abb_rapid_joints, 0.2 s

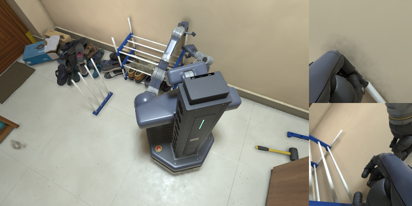R joints -19 31 40 112 34 -80 -40, 561 -171 510, 58 28 -76, 69 33 65, 18, tips 17 24 106, 17 70 107, 6 44 74, -10 40 66, -21 39 60. L joints -28 81 -20 40 12 -55 16, 683 -220 603, 35 -30 -89, -79 41 -46, 0, tips 21 -44 80, 18 -45 123, 6 -44 74, -10 -40 66, -22 -39 60. Torso joints 20. Base. Camera -416 213 1586, 48 -5 -88, -20 -98 -5
T_ROB_R: MoveAbsJ [-19.3,31.1,40.4,112.4,33.9,-79.9,-40.5], vmax, fine, tool0;
T_ROB_R: g_MoveTo 17.7;
T_ROB_R: Set_thumb [17.1,24.1,106.1];
T_ROB_R: Set_index [16.9,70.1,107.4];
T_ROB_R: Set_middle [6.5,43.6,74.1];
T_ROB_R: Set_ring [-10.2,40.0,66.3];
T_ROB_R: Set_little [-21.2,38.9,59.8];
T_ROB_L: MoveAbsJ [-27.7,81.1,-20.1,39.9,12.3,-54.8,15.9], vmax, fine, tool0;
T_ROB_L: g_MoveTo 0.0;
T_ROB_L: Set_thumb [21.1,-43.5,80.4];
T_ROB_L: Set_index [17.7,-44.9,123.4];
T_ROB_L: Set_middle [6.3,-43.6,74.4];
T_ROB_L: Set_ring [-9.8,-40.4,66.4];
T_ROB_L: Set_little [-22.3,-38.8,59.6];
Set_torso [19.9];
Set_base [0.0,0.0,0.0];

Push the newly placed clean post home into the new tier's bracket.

T_ROB_R: MoveAbsJ [-19.3,31.0,40.4,112.3,33.9,-79.9,-40.5], vmax, fine, tool0;
T_ROB_R: g_MoveTo 18.3;
T_ROB_R: Set_thumb [17.4,23.7,106.0];
T_ROB_R: Set_index [17.0,70.9,107.1];
T_ROB_R: Set_middle [6.5,43.6,74.2];
T_ROB_R: Set_ring [-10.3,39.9,66.3];
T_ROB_R: Set_little [-21.6,38.9,60.0];
T_ROB_L: MoveAbsJ [-27.6,79.8,-20.2,39.9,12.1,-54.6,15.9], vmax, fine, tool0;
T_ROB_L: Set_thumb [21.2,-43.7,80.1];
T_ROB_L: Set_index [17.3,-45.4,122.9];
T_ROB_L: Set_middle [6.3,-43.7,74.3];
T_ROB_L: Set_ring [-9.8,-40.4,66.3];
T_ROB_L: Set_little [-22.3,-38.8,59.5];
Set_base [-0.2,-0.1,0.0];
